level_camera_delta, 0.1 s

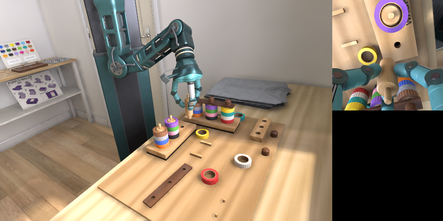R 49 312 651, 1 100 0, -16 0 99, 22, tips 0 -19 152, 16 9 152, -17 10 152. Base. Camera 436, -4 45 89, 100 10 0

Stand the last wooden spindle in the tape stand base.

R473514504499499501485t500508496i488493494m512494494 B500500500
